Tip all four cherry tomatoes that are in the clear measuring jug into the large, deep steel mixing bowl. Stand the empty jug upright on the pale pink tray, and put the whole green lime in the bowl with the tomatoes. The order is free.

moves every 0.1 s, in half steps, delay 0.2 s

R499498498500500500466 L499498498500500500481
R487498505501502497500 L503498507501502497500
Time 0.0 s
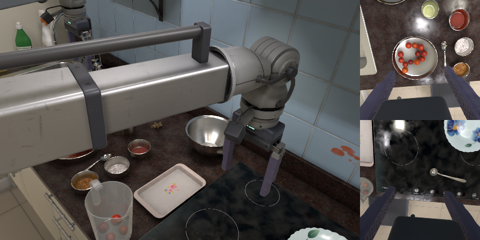C535 R537606354500600500570500429080e515544342 L426606477500600500570500429080e413544456

R471498513503506492500 L509498518504504494500
R446496527507512484500 L517496534508506488500
R427494539508518477500 L525494548512508482500
R414490544510520475500 L529492558514510482500
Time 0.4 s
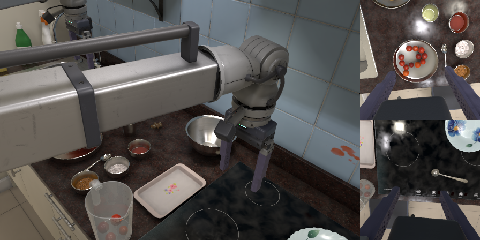C535 R533606356503600501568499427061e511544342 L428606479503600502569499427078e413544457

R410488545511520474500 L529490559514512480500
R412484545511520474500 L531488559514512480500
R412482545511520474500 L531486559515512479500
R414480544510520475500 L533484558516512481500
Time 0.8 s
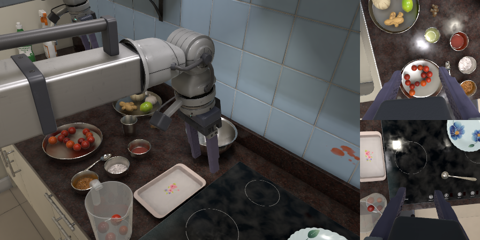C535 R518605364519598506558493419046e487544345 L433605489514599509564498423061e411544462

R414478544510520475500 L531482559514510480500
R412474545511520474500 L531478559514510480500
R413472542511520474500 L531476559515512479500
R415470541511520474500 L532474556516512481500
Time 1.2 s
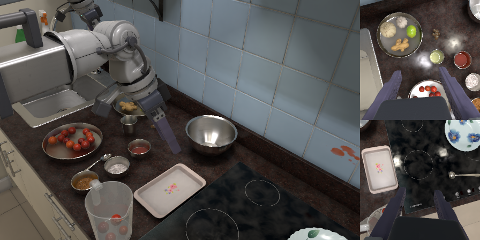C535 R498601375540591508542489410046e460544350 L441602503531593517556497417061e410544469

R415468541510520477500 L532474556514510482500
R415466541510520477500 L532472556514510480500
R415464541510520477500 L531468559514512480500
R426466535511518479500 L528470549512510482500
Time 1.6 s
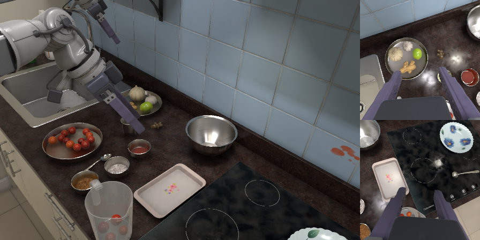C535 R483596383555583508529490405046e437544356 L447598514543587523550498413061e408544477

R444474526509514484500 L521476539511508485500
R466484513505508490500 L514484520507504491500
L507490508
R497496499
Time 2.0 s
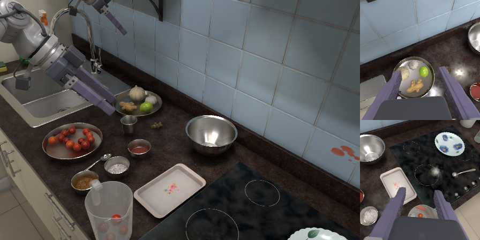C535 R468589390568573505515493401046e419543363 L452593524555579526543500410061e407543485

hold
L499496498500500500500
hold
R501504497 L499502498
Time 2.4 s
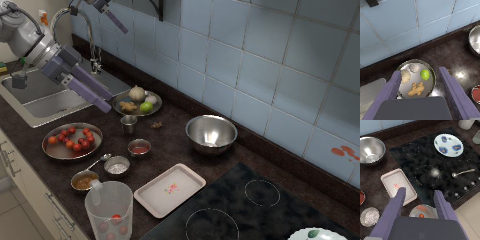C535 R466589391570572505514493401046e416544364 L453593525557578527543500410061e407544486

R501514497e500514500 L501512497e500514500
R501524497e500526500 L501524497e500526500
R499536498e500536500 L501534497e500536500
R499544498e501542502 L501544497e503542501
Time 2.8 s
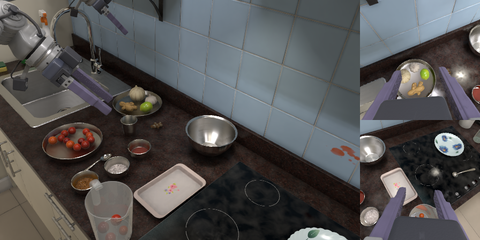C535 R466591391569572505514493401046e416545364 L453594526557578527543500410061e407545486

R499552498e503546501 L501552497e505546502
R501558497e505548502 L499558498e506548504
R501556497e505546502 L499556498e503546503
R501552497e503546501 L499552498e501546502
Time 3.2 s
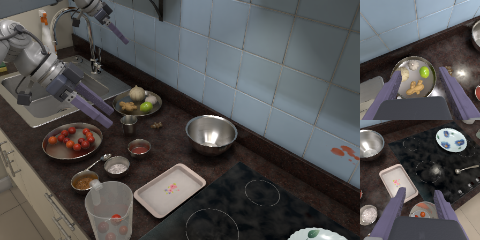C535 R466600391569572505514493401046e417553364 L453604525556578526543500410061e407553486

R499554498e501548502 L501552497e503548501
R499552498e501546502 L499552498e501546502
R499552498e501546502 L499552498e501546502
R500550500e501546502 L499550498e501546502
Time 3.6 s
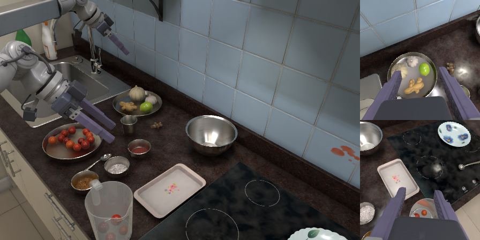C535 R466609391568573505514493401046e417563364 L453613525556579526543500410061e408563486

R499550498e501546502 L502550499e501546502
R499552498e503546501 L500552500e503546501
R501552497e503546501 L499552498e501546502
R502550499e501546502 L499550498e500546500
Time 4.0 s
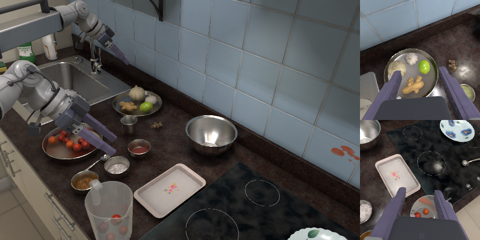C535 R466620391568573505514493401046e417573364 L453624526556579526543500410061e408573486

R499552498e501548502 L501550497e500548500
R499552498e500546500 L501550497e500546500
R499552498e501546502 L501552497e503546501
R501552497e501546502 L499552498e501546502
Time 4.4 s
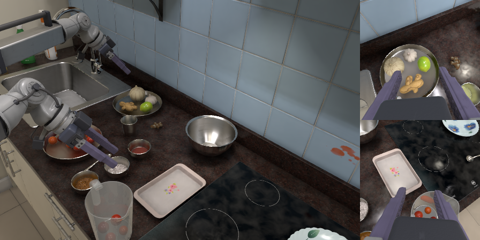C535 R466629391568573505514493401046e417583364 L453633525556579526543500410061e407583486

R501550497e500546500 L499550498e500546500
R501548497e498546501 L499548498e498546501
R499542498e496546501 L499540498e496546500
R499532498e494538502 L500532500e495538498
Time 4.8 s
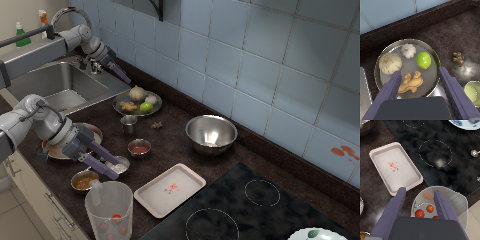C535 R466640391568573505514493401046e417593364 L453644525556579526543500410061e407593486

R499518498e498524501 L499518498e497524499
L501504497
hold
hold
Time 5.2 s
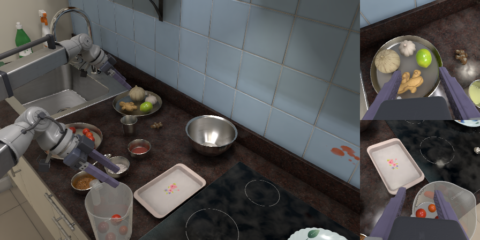C535 R466646391570572505514493401046e416601364 L453650525557578527543500410061e407601486

R502504499 L501502497
R502516499e501518502 L502516499e500518500
R499532498e501534502 L502532499e501534502
R499548498e503544501 L499548498e503544503
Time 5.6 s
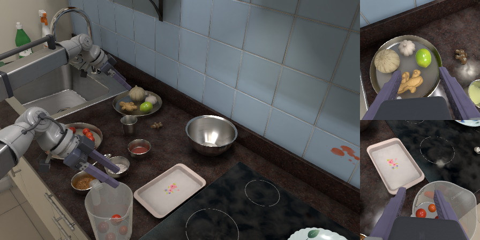C535 R466647391569572505514493401046e416601364 L453651525557578527543500410061e407601486

R499556498e505548502 L499554498e503548503
R502556499e505548502 L499556498e506548504
R502552499e503546501 L500552500e503546501
R499542498e496548501 L499542498e495548498
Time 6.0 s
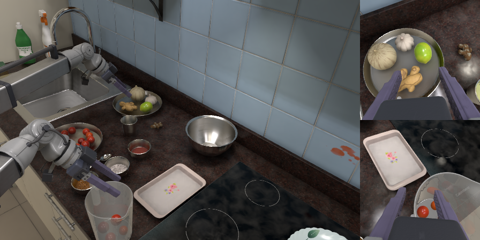C535 R466655391569573505514493401046e417610364 L453659525556578526543500410061e407610486

R499524498e494532500 L499524498e495532498
hold
hold
hold
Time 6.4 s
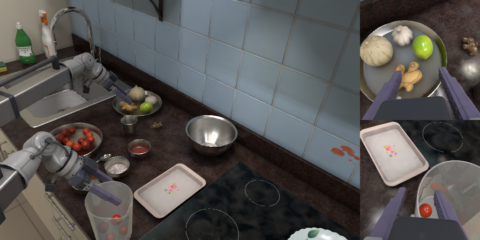C535 R466664391569572505514493401046e416619364 L453668525557578527543500410061e407619486

hold
R499498498500500500460
R499498498500500500460
R499498498500500500460
R501498497500500500460
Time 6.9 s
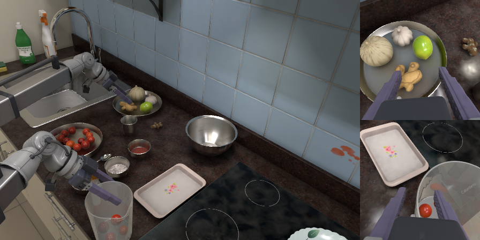C535 R466664391570572505514493401045e416619364 L453668525557578527543500410061e407619486

hold
hold
L502498499
hold
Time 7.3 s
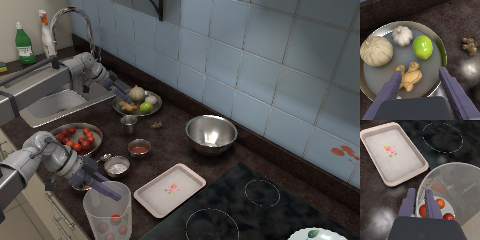C535 R466664391569572505514493401013e416619364 L453667525557578527543500410061e407619486

hold
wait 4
R500496500 L502498499
R500486500e499488496 L502486499e500488500
R502468499e499470496 L502468499e500470500
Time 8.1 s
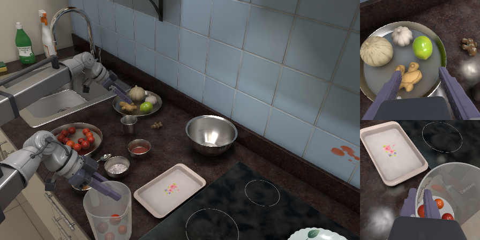C535 R466664391569572504514492401012e417619364 L453667525557578527543500410061e407619486

R501448497e499456496 L500448500e497456499
R499442496e496452500 L499442498e497452499
R499446498e498452501 L499446498e498452501
R502458499e501460502 L499458498e500460500
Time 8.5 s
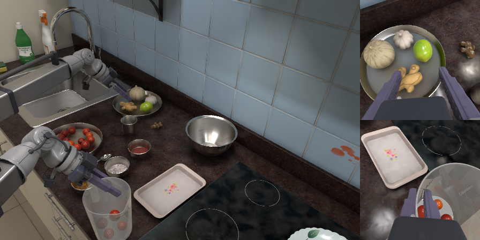C535 R466659391570572505514493401011e416614364 L453662525557577527543500410061e407614486

L501476497
R499492498
hold
hold
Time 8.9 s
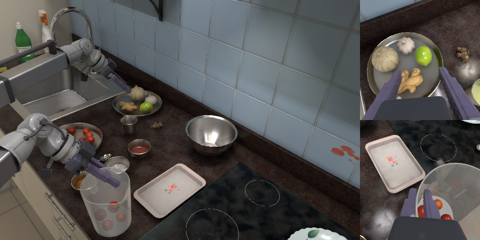C535 R466650391570572505514493401011e416605364 L453654525557578527543500410061e407605486

hold
R509492518506498498500
R522486541514494497500
R535482568524490495500
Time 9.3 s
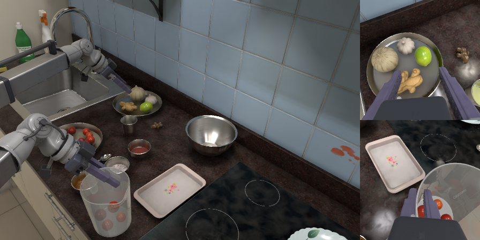C535 R466651392570571505514493401011e416606364 L453655525557577527543500410061e407606486

R542476587532488494500
R546474598536488494500
R548474602536486499500
R547476606537486503500
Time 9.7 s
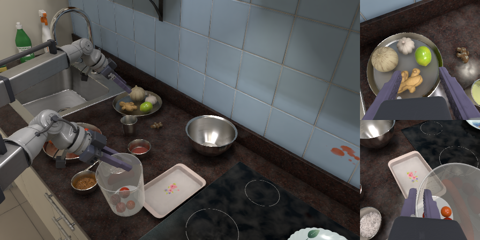C535 R472648404571567520520508402011e421605368 L453654525557578527543500410061e407605486

R547476606536486505500
R548480608534486510500
R550484607534486515500
R551488605531486518500
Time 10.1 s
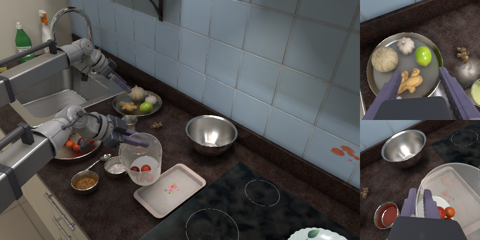C535 R482643425568560542528533410011e431605375 L453654525557578527543500410061e407605486

R550490603528486521500
R550494601525486525500 L499498498
R550494596523486527500
R548494591522486530500
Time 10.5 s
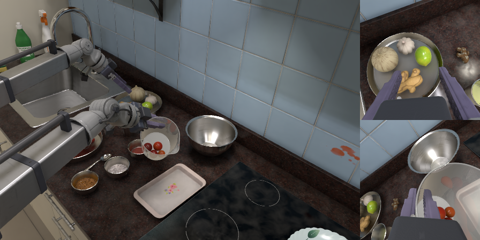C535 R494641450553557563530557423011e447605386 L453654525557578527543500410061e407605486

R548490586521486533500
R547488578519486531500
R546484574519488531500
R544478569519488531500
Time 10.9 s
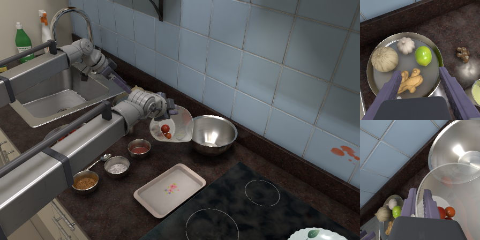C535 R503641467537556574523572435011e467606398 L453655525557578527543500410061e407606486

R544474564521488533500 L499496498
R543468561521488533500
R541462557523490532500
R539456551522490530500
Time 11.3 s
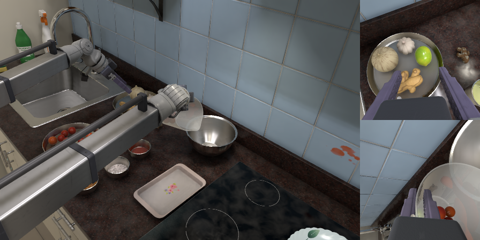C535 R513638481518551584511584447011e487606408 L453655525557578527543500410061e407606486

R540452547522492530500
R532458537520494524500
R522466524515496516500
R508478510507498508500
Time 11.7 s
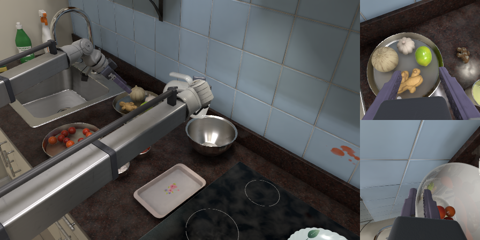C535 R521630493502539592495592461011e504606415 L453655526557578527543500410061e407606486

hold
R499494496501500502500
R499494496
hold
R499500498 L499500498
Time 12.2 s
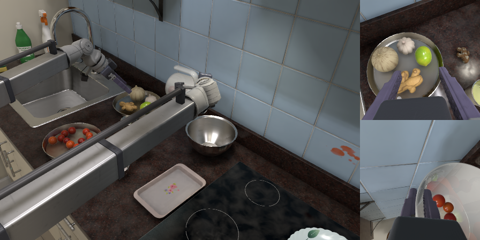C535 R524626496498533594489594467011e510606418 L453655525557578527543500410061e407606486

R499512498e502518499 L499514498e500518500
R499528498e500534500 L499530498e500534500
R499536496e500542500 L499538498e500542500
R499530496e500536500 L499532496e499536498
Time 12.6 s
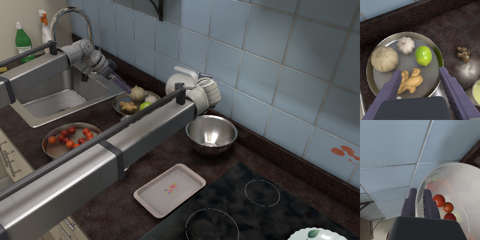C535 R524628496498533594488594467011e510607418 L453656526557578527543500410061e407607486

R499514496e500520500 L499516496e499520498
hold
hold
R505480492507500508500
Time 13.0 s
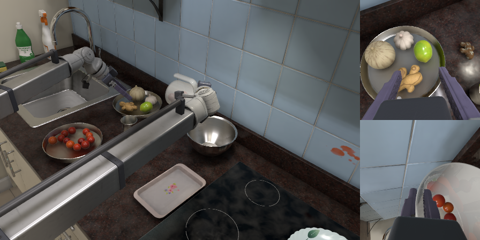C535 R524634496498533595488594467011e510614417 L453663526557578527543500410061e407614486

R510466487514500514500
R513462484517500515500
R509468486513500512500
R508472488511500511500
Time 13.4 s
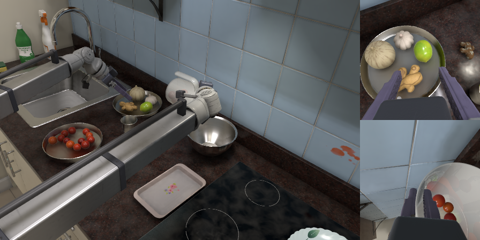C535 R525632495496528596484594471011e512614416 L453663526557578527543500410061e407614486

R506474489510500509500 L499496498
R506474489510500509500
R506474489510500509500
R509474490510500509500
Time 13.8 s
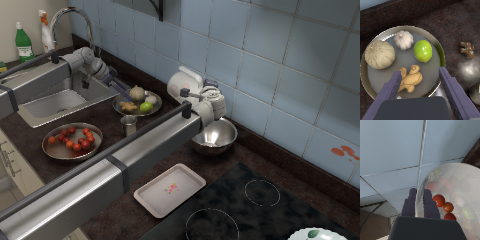C535 R527627494495521598478595478011e514614413 L453663525557578527543500410061e407614486

R509474490510500509500
R506474489510500509500
R505476490510500509500
R505476490510500509500
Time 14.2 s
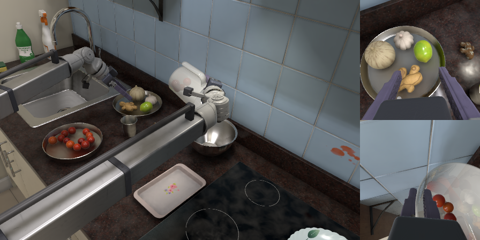C535 R529623492494514599471595485011e517614411 L453663526557578527543500410061e407614486

R505478492509500507500
hold
R500492496
hold
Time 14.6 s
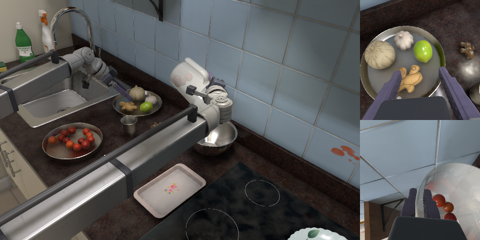C535 R531619490493508599466594490011e518614409 L453663526557578527543500410061e407614486

R499494496501500502500
hold
hold
hold
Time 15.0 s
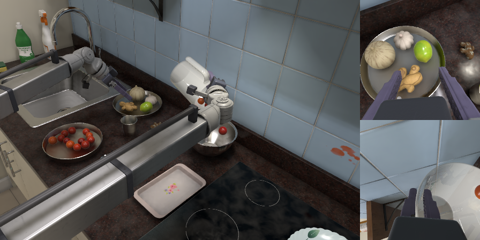C535 R531618490493507600466593491011e518614409 L453663526557578527543500410061e407614486

hold
R499496496
R498494494
hold
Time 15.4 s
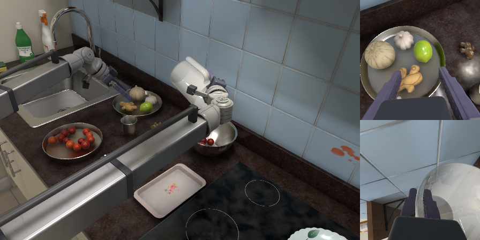C535 R531618490493507600465593491011e518614409 L453663526557578527543500410061e407614486

hold
hold
R499492498 L499494498
R499480498e501486502 L499482498e500486500
R499466498e500472500 L499466498e500472500
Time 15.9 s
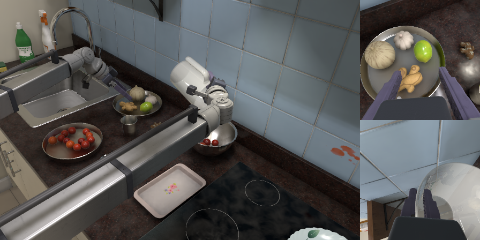C535 R531618490493507600465593491011e518614409 L453663526557578527543500410061e407614486

R499458496e500462500 L499458496e499462498
R497462497e500468500 L499462496e500468500
R499476496 L499478498e500482500
R499490498
